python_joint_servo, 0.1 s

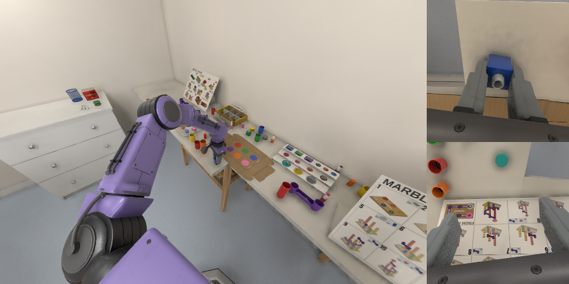R joints 158 -16 -48 112 52 -79 -34, 384 -444 287, 0 0 -100, 0 100 0, 94. L joints 119 25 14 76 -19 -55 -3, 579 343 32, 0 0 -100, 44 90 0, 27. Torso joints 713. Base. Head 35 42. Camera 119 48 656, 61 43 -67, 57 -82 0
right.servo_j([2.754, -0.278, -0.836, 1.957, 0.903, -1.375, -0.593])
right.gripper.move(0.094)
left.servo_j([2.069, 0.445, 0.241, 1.332, -0.338, -0.959, -0.057])
left.gripper.move(0.027)
torso.move(0.713)
base.move(0.000, 0.000, 0.000)
head.move(0.610, 0.732)

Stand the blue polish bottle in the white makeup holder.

left.servo_j([2.074, 0.446, 0.239, 1.336, -0.338, -0.960, -0.056])
left.gripper.move(0.001)
head.move(0.607, 0.732)
